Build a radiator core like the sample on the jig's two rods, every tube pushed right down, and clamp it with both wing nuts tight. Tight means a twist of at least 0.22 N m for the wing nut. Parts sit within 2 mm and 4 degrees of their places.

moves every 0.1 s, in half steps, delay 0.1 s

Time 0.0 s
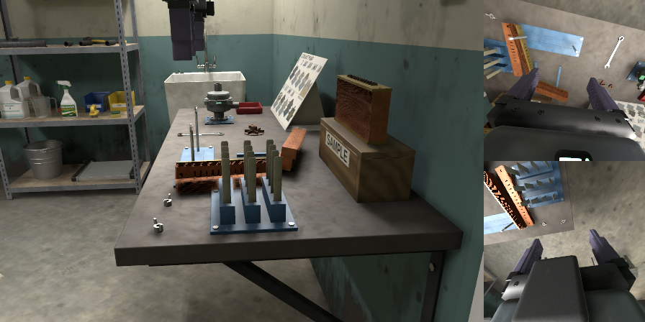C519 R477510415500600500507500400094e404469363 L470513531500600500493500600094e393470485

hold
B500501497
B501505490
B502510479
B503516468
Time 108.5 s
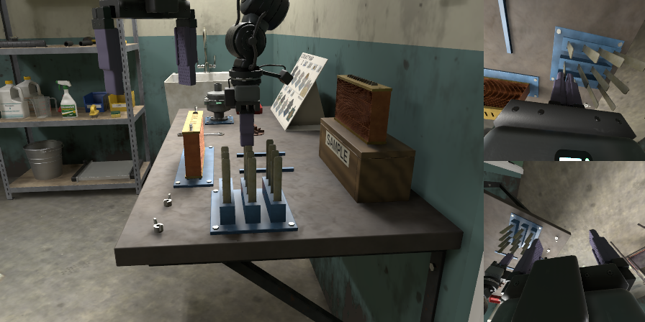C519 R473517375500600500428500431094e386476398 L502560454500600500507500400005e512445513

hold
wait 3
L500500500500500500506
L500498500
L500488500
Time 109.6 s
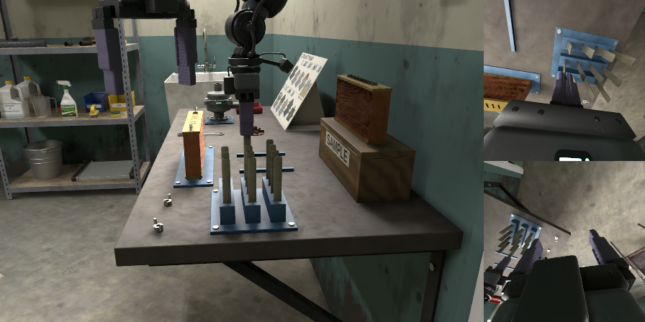C519 R473517375500600500428500431094e386476398 L502552454501600500507500400002e513442515

L474438552
L464448572
L459456580
L455460585
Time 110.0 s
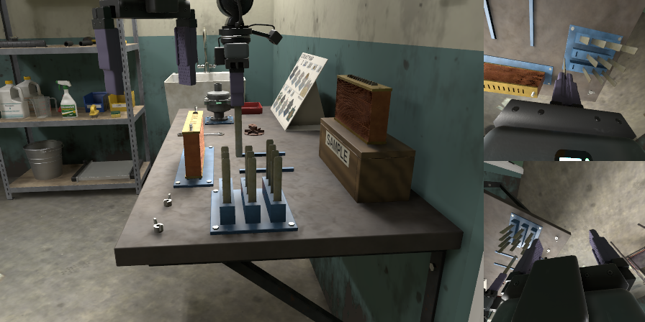C519 R473517375500600500428500431094e386476398 L497540464501600500507500400002e515432526

L457460586
L458462585
L458462585
L455466585
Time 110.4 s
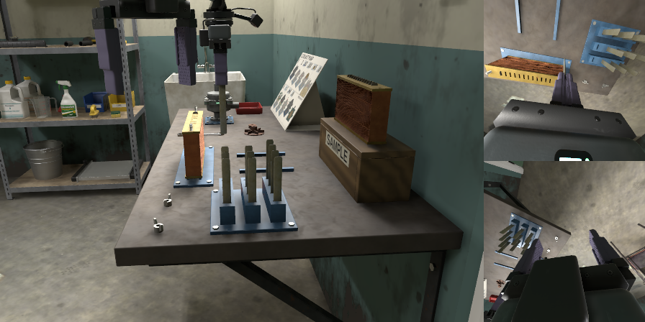C519 R473517375500600500428500431094e386476398 L486530486500600500507500400002e511418541

L457472586
L456478588499500502500
L455486590
L453492589
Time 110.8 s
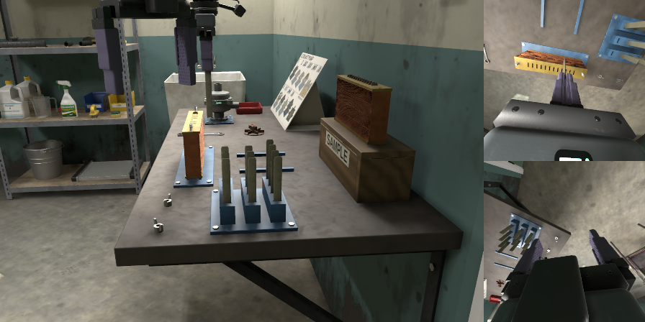C519 R473517375500600500428500431094e386476398 L476524505500600500507500400002e506400551

L454496587
L460498581e489474510
L468500570e490488508
L479508544
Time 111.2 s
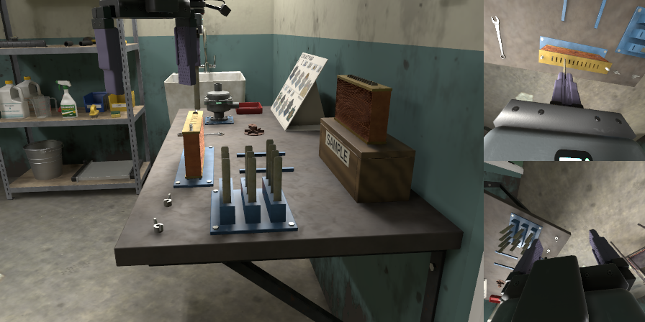C519 R473517375500600500428500431094e386476398 L467523524500600500507500400002e503391554

L489514521
L496510507
L500504500
hold
